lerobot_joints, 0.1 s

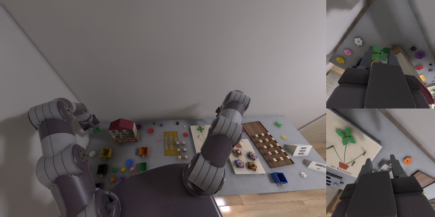R joints 51 65 11 60 1 46 -83, 389 -592 110, -1 2 -100, 52 -85 -2, 54. L joints 13 55 3 81 0 40 11, 541 296 164, 1 1 -100, 39 -92 0, 44. Torso joints 824. Base. Head -17 50. Camera 17 -25 876, 61 -19 -77, -30 -96 0
{"right_j1.pos": 51.1, "right_j2.pos": 64.5, "right_j3.pos": 10.8, "right_j4.pos": 59.9, "right_j5.pos": 0.5, "right_j6.pos": 45.6, "right_j7.pos": -82.9, "right_grip.pos": 58, "left_j1.pos": 12.7, "left_j2.pos": 55.4, "left_j3.pos": 3.2, "left_j4.pos": 80.7, "left_j5.pos": -0.3, "left_j6.pos": 39.8, "left_j7.pos": 10.7, "left_grip.pos": 47, "t1.pos": 824.3, "forward.pos": 0.0, "left.pos": 0.0, "turn_left.pos": 0.0, "pan.pos": -17.2, "tilt.pos": 49.8}

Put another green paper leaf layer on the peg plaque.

{"right_j1.pos": 51.6, "right_j2.pos": 65.7, "right_j3.pos": 10.1, "right_j4.pos": 58.3, "right_j5.pos": 0.2, "right_j6.pos": 46.3, "right_j7.pos": -83.2, "right_grip.pos": 58, "left_j1.pos": 12.7, "left_j2.pos": 46.9, "left_j3.pos": 3.2, "left_j4.pos": 86.8, "left_j5.pos": -0.3, "left_j6.pos": 42.7, "left_j7.pos": 10.6, "left_grip.pos": 47, "t1.pos": 824.4, "forward.pos": 0.0, "left.pos": 0.0, "turn_left.pos": 0.0, "pan.pos": -17.1, "tilt.pos": 49.8}
